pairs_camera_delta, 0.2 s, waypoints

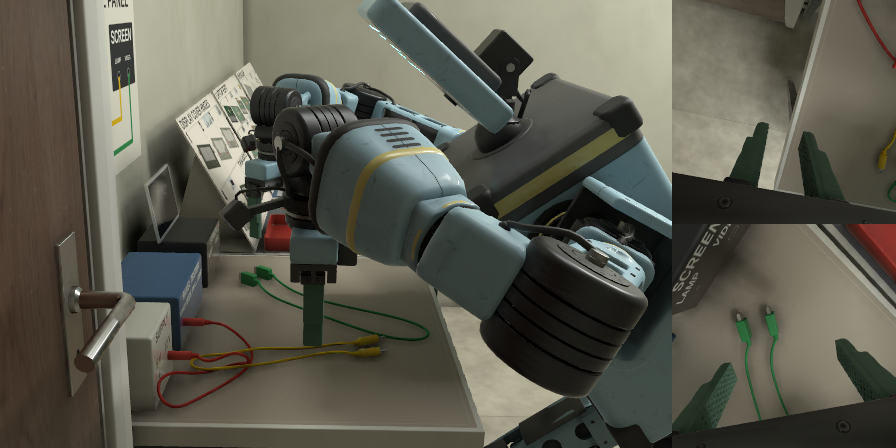R -108 0 1305, -3 95 30, 59 -23 78, 96. L -25 113 805, -3 96 29, 0 -29 96, 31. Base. Camera 1289, 2 -96 -29

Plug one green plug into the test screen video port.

R: position x=-14 y=+3 z=+1 rotation rx=-0.4 ry=-0.2 rz=-0.5 grip=-31 | L: position x=+0 y=+0 z=+0 | base forward=+0 left=+0 turn_left=+0.0
